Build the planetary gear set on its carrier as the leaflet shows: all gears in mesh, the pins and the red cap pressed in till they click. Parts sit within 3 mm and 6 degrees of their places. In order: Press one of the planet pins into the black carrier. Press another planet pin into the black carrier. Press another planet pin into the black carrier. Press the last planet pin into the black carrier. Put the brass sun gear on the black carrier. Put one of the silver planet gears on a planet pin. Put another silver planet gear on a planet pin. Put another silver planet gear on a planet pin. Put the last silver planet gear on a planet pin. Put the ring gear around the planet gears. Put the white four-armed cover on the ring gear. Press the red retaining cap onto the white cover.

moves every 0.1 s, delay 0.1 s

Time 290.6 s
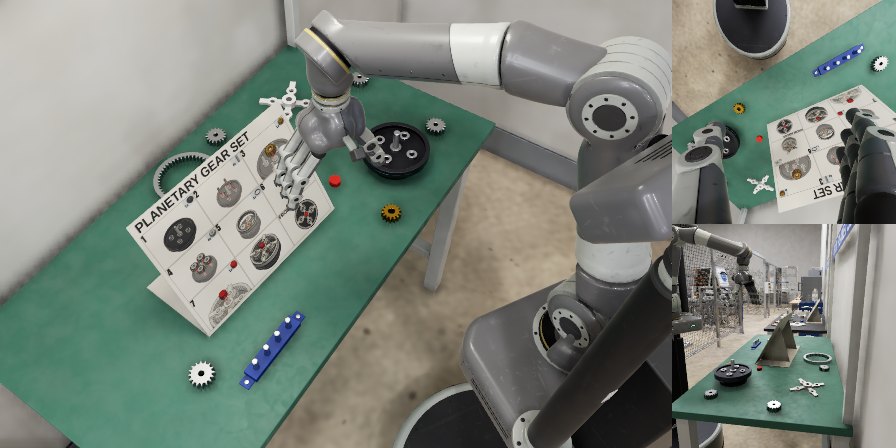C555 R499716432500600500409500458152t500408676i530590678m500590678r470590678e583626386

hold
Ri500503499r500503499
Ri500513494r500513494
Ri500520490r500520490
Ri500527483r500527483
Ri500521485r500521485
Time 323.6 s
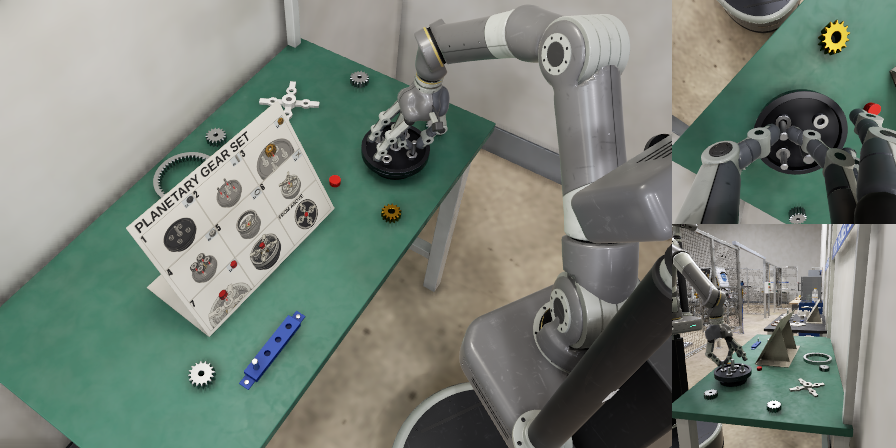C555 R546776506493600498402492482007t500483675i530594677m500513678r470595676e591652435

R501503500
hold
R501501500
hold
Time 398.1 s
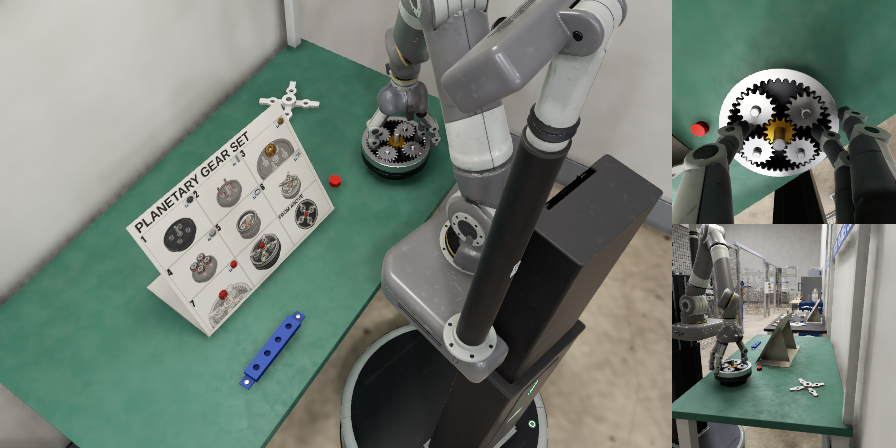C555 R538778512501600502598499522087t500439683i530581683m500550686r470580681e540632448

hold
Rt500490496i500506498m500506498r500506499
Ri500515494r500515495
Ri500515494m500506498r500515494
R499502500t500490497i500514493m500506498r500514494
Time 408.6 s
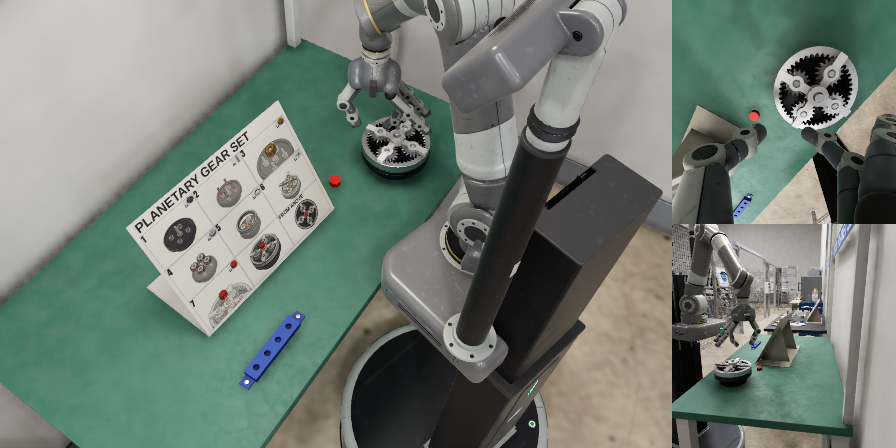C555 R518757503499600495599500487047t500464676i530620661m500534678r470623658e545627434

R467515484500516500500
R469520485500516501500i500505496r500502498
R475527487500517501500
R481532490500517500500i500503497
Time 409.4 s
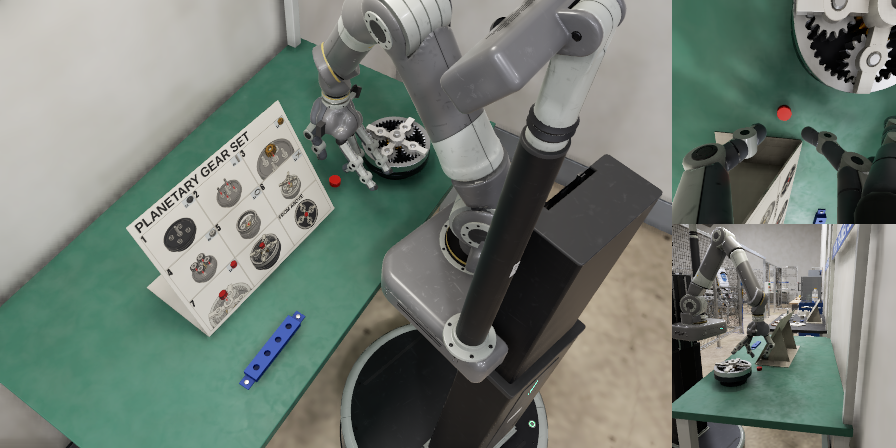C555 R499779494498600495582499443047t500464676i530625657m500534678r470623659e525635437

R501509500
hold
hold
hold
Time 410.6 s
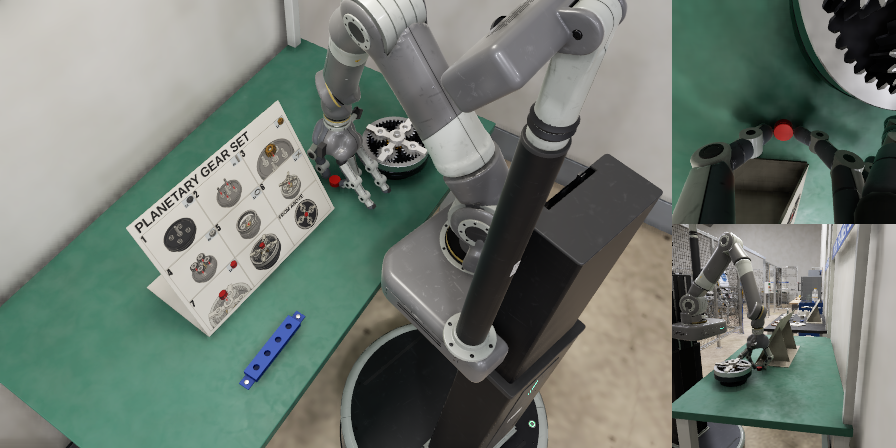C555 R499793494497600495582500442027t500473676i530625657m500523678r470622659e518641445

R500500500t500501500m500498499
Rt500502499i500497502m500494498r500501499
Rt500504498i500493506m500492496r500497503
Ri500493506m500492497r500494505
Rt500505499i500492506r500493505
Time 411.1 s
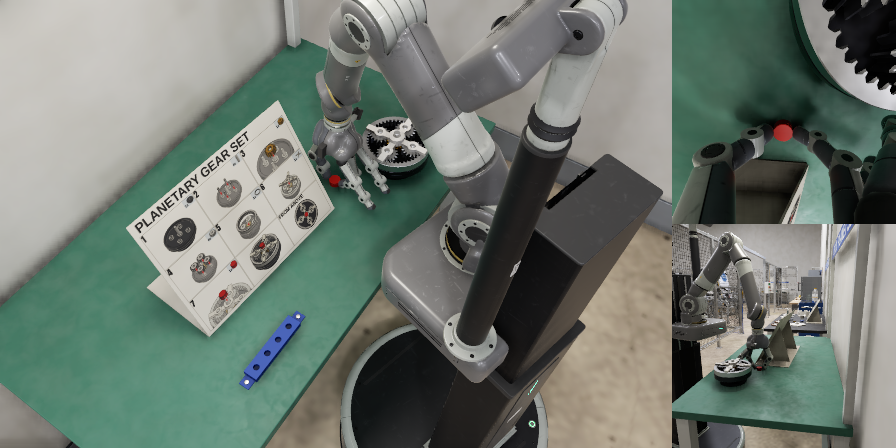C555 R499793494497600496582500442024t500474676i530622659m500521678r470621661e518641445

Ri500492506r500494505
R500498500i500492506r500494504
R500491500i500492505r500493504
R500481500i500492505r500495503
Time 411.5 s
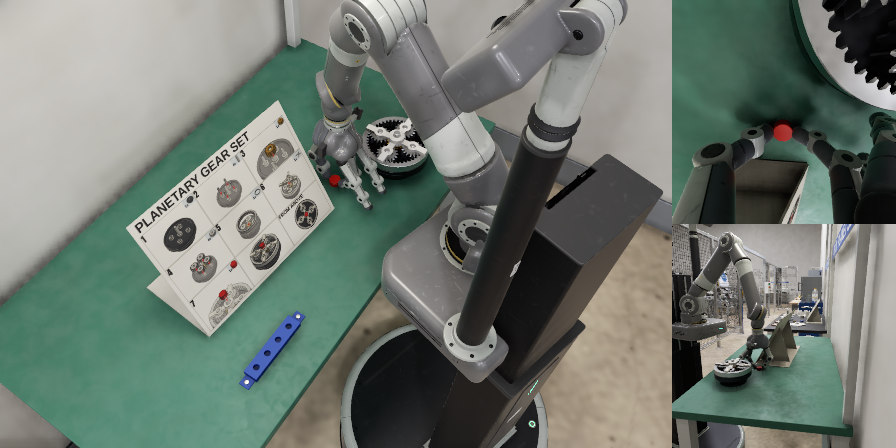C555 R499793494497600496582500442023t500474676i530612667m500521678r470613667e518641445

R501468500i500493504r500494503
R503459501i500493504r500494504
R507455503
R512455506r500495502
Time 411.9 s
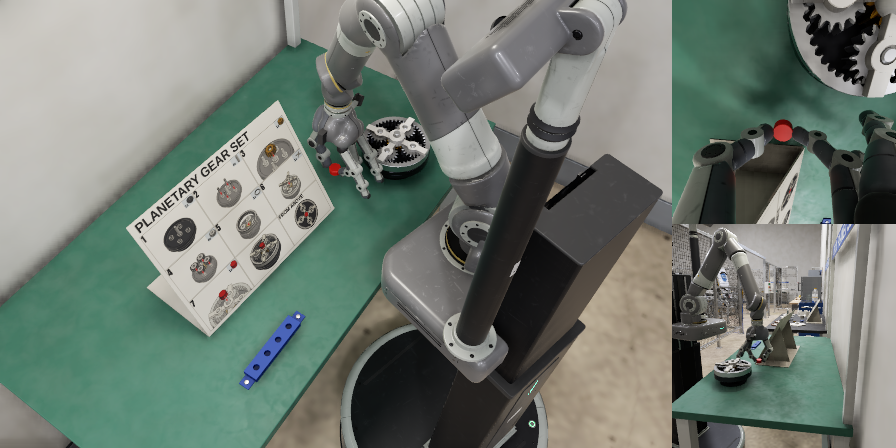C555 R500780494496600496582501442023t500474676i530603672m500521678r470605671e525635438

R520459510r500499500
R528466514r500499500
R536478518
R541489520500501499500
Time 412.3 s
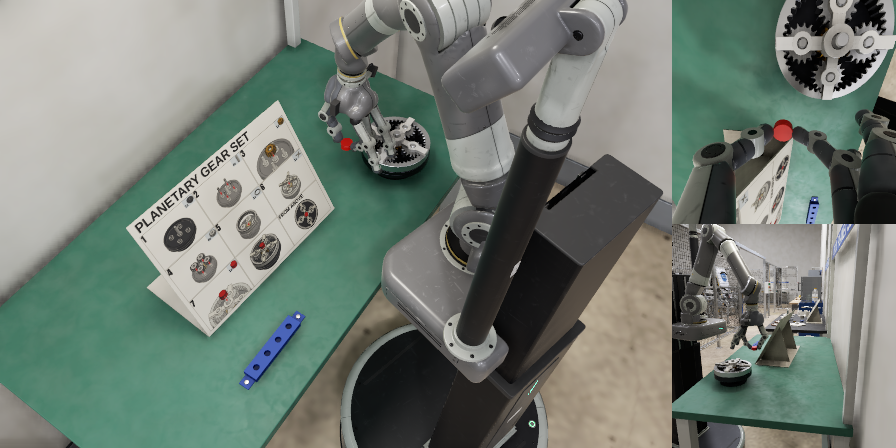C555 R508762498496600496582501442023t500474676i530600674m500521678r470601673e538628432

R543497521
R542502521
R538507519
R532509516
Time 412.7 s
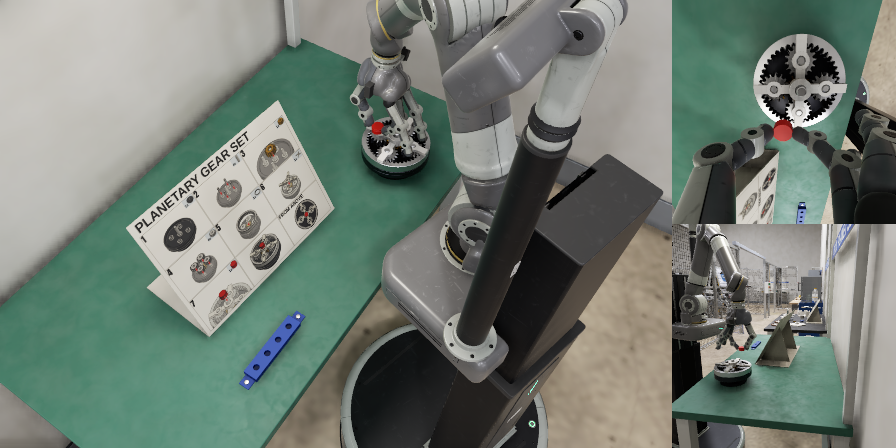C555 R526760506497600496581500442023t500474676i530600674m500521678r470601673e543627435

R521511510
R511511505
R504507501
R501502500
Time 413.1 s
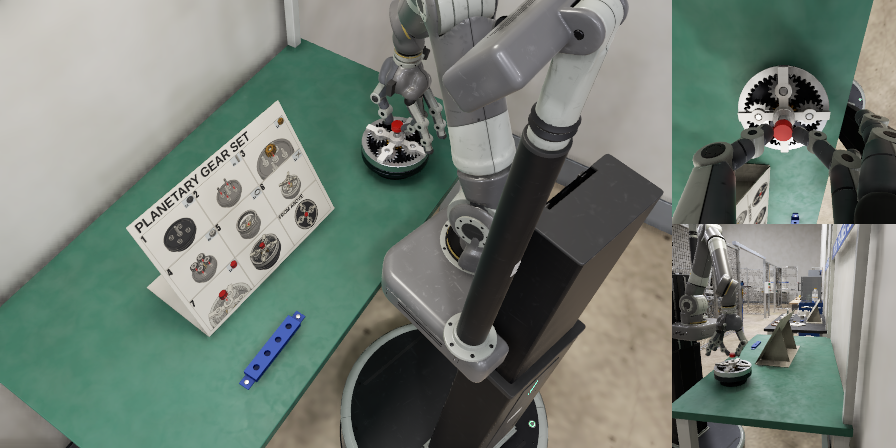C555 R536765511497600496581500442023t500474676i530600674m500521678r470601673e541629441

hold
hold
hold
R499503500
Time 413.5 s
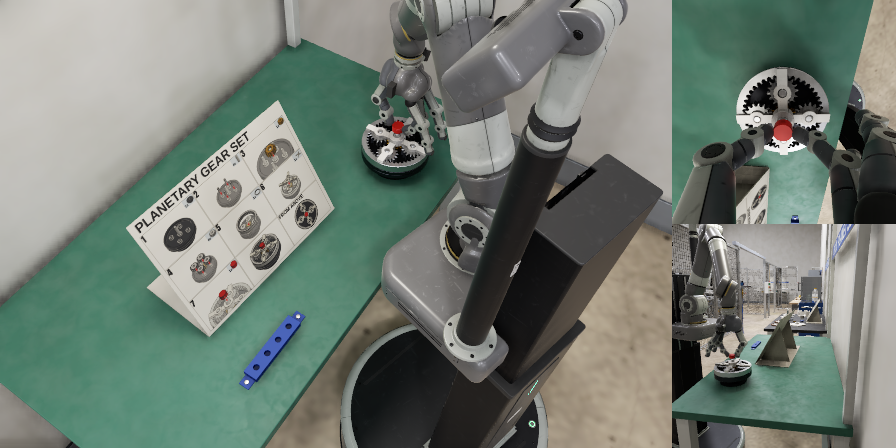C555 R537765511497600496581500442023t500474676i530600674m500521678r470601673e541629441

R499505500
R499506500
R500505500
R500504500t500506498m500494499r500499501
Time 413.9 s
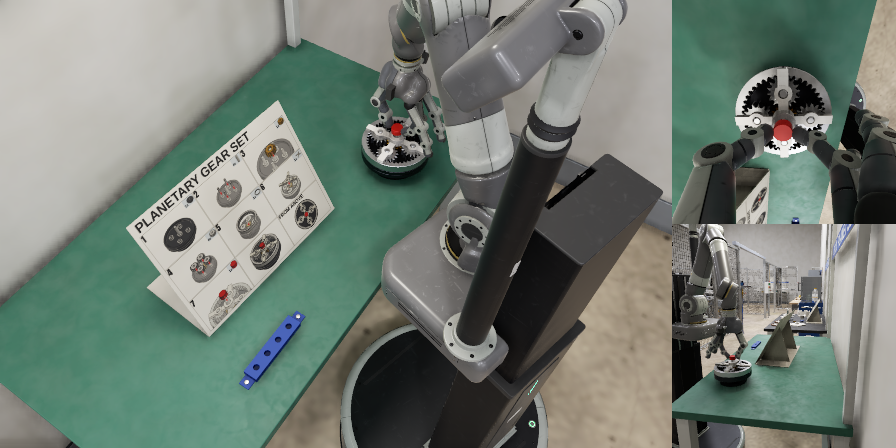C555 R536767511497600496581500442023t500474676i530600674m500521678r470601673e540630442

R500503500
hold
hold
R500500500
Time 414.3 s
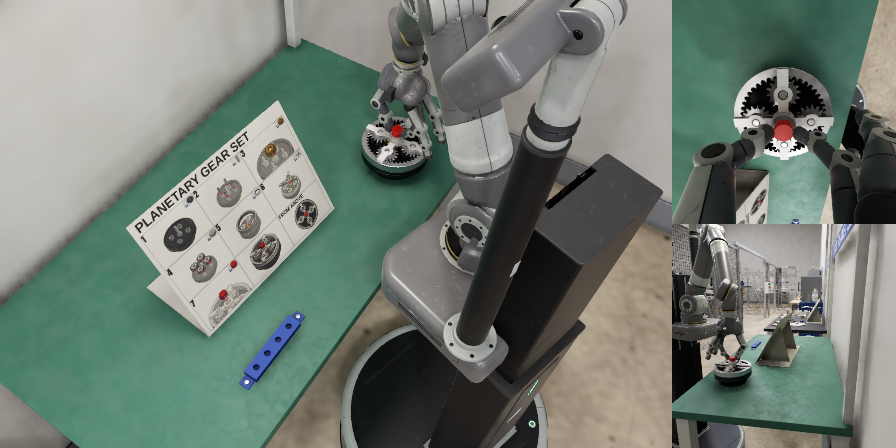C555 R536768511497600496581500442024t500475676i530600674m500522678r470600674e539631443

hold
hold
hold
Rt500509497i500502499m500485495r500503498
R500501500t500516494m500474489
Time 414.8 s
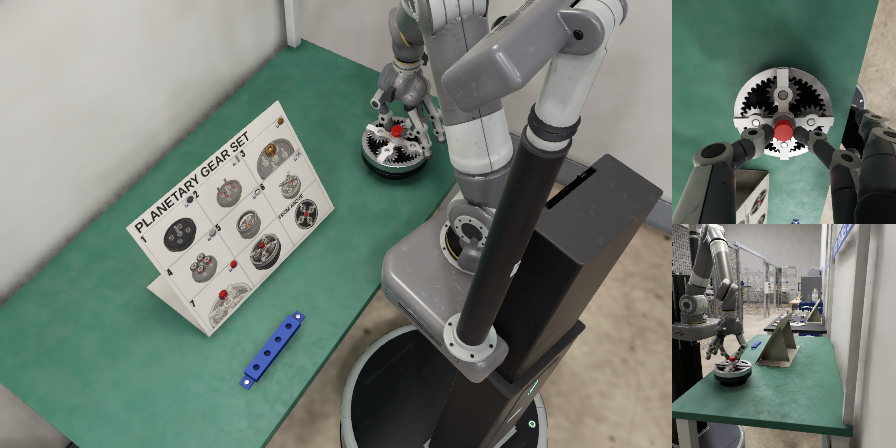C555 R536769511497600496581500442024t500475675i530600674m500522679r470600674e539631443

R500503500t500520492i500499500m500468486r500499500
R500504500t500520492i500496502m500469486r500496502
R500504500t500521492i500495502r500495503
R500504500i500496502r500495502
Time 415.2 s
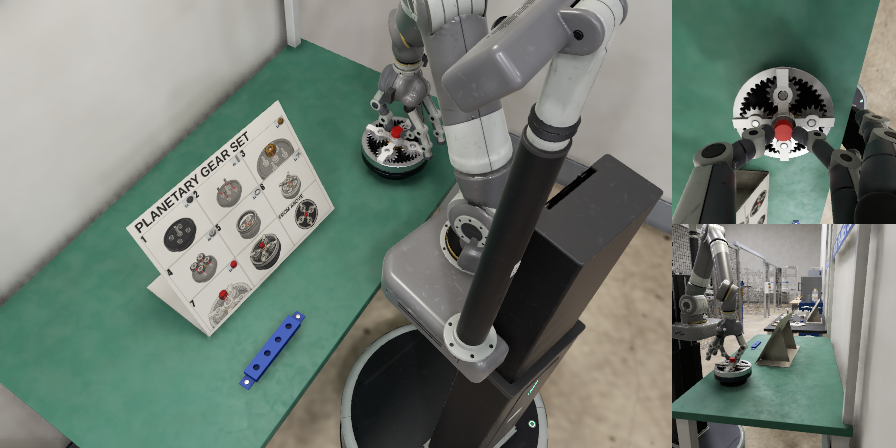C555 R536770511497600496581500442021t500476675i530600674m500520678r470600674e539631444

R500505500t500520492
R500506500
R500506500
hold
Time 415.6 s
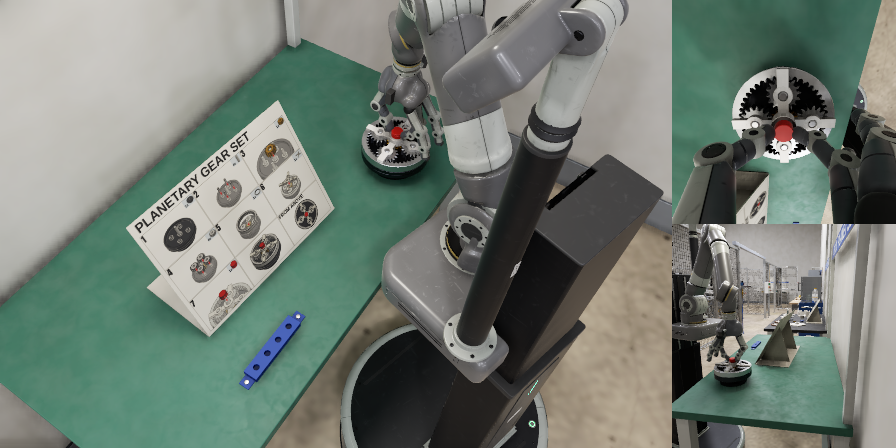C555 R536770511497600496581500442021t500476675i530596676m500520678r470595676e538631445

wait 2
R500502500t500510496i500499500m500484494
R500500500t500499500i500501500m500499500
R500500500t500498500i500501500m500501500
R500498500t500497500m500502500
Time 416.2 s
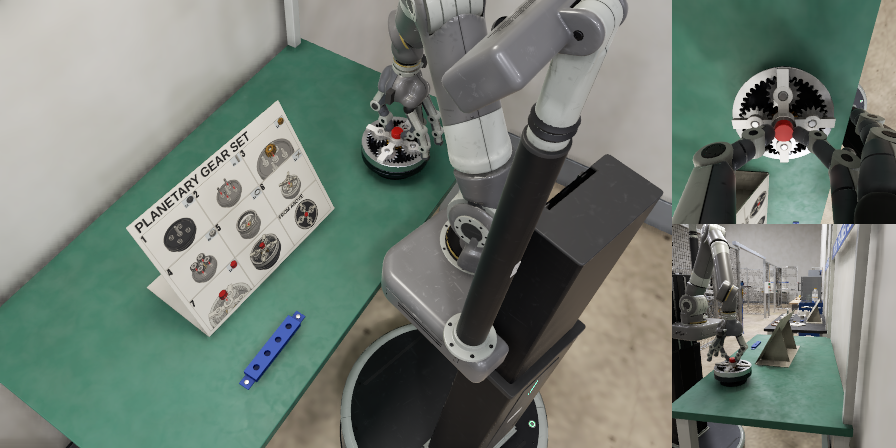C555 R536770511497600496581500442023t500475675i530596676m500521678r470595676e539631444

R500489500501500499500t500497500i500499500m500503500
R500477498502500498500t500492500i500507496m500509499r500508496
R502465489503500498500t500484501i500517490m500517500r500516491
R506459481t500487501i500520488r500517490
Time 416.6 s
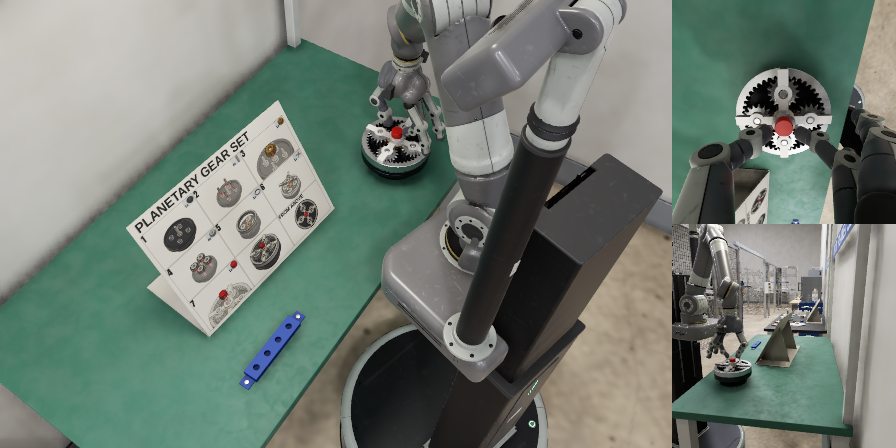C555 R536765511499600498581500442031t500471675i530597675m500526678r470597675e541629440

R508459478501500499500i500518488r500515491
R507463479t500496500i500512491r500511493
R505472484i500507494r500509493
R504481489i500504496r500507494
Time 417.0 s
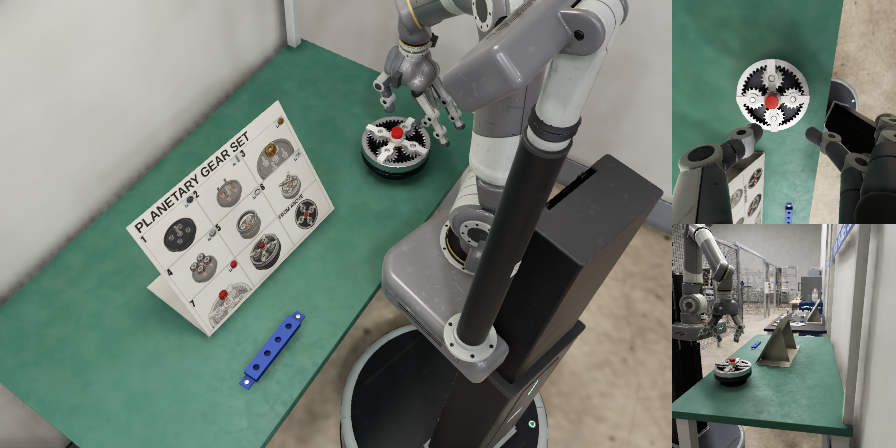C555 R539747503500600501581501442058t500459676i530620661m500540678r470617663e562622424

R502491494
R500498498
Ri500501499r500502499
hold
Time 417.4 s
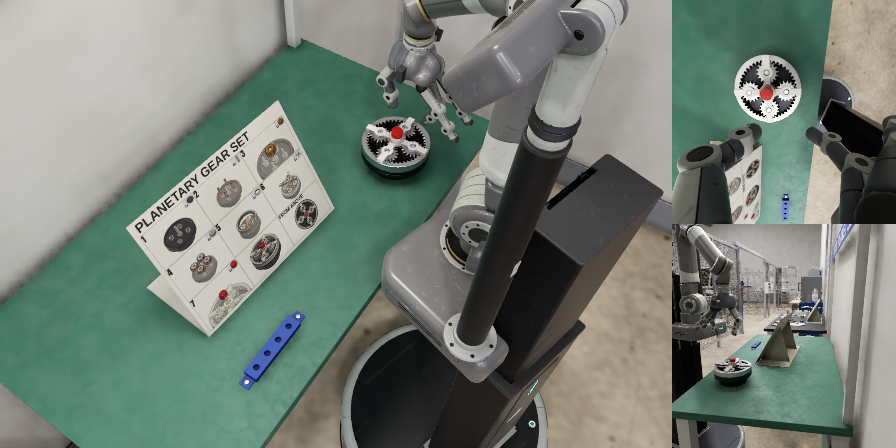C555 R540742499500600500581500442059t500458676i530624657m500540678r470624658e570622420

hold
hold
hold
hold
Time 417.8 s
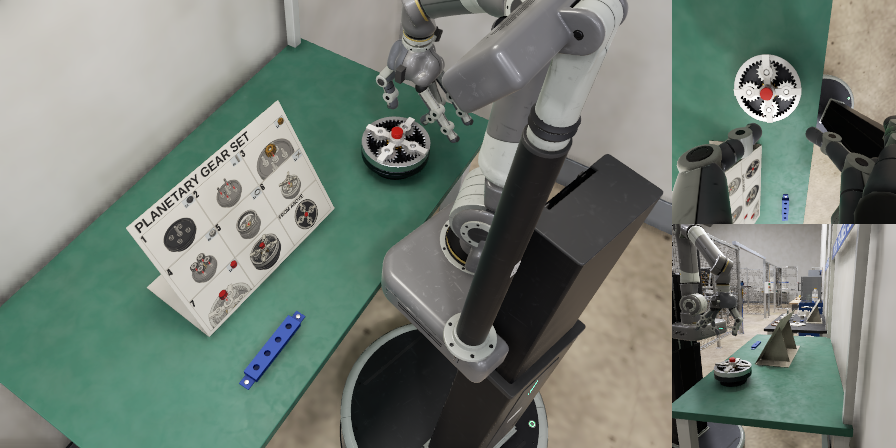C555 R540742499500600500581500442059t500458676i530624657m500540678r470625657e570622421

hold
hold
hold
hold
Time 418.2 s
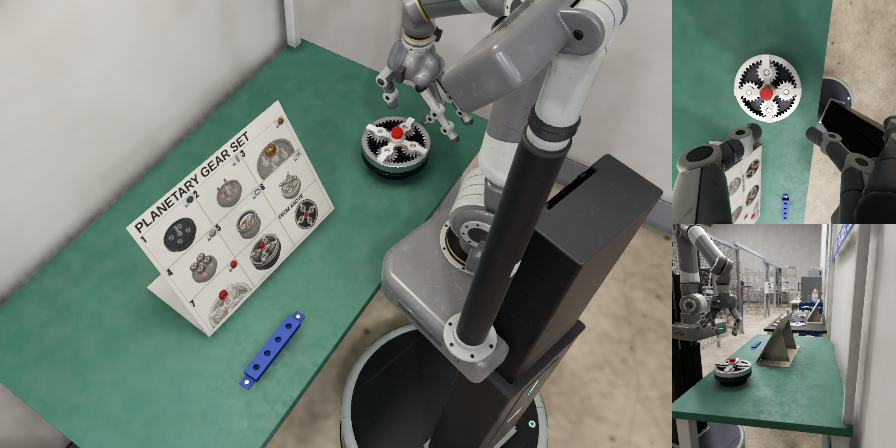C555 R540742499500600500581500442059t500458676i530624657m500540678r470625657e570622421

hold
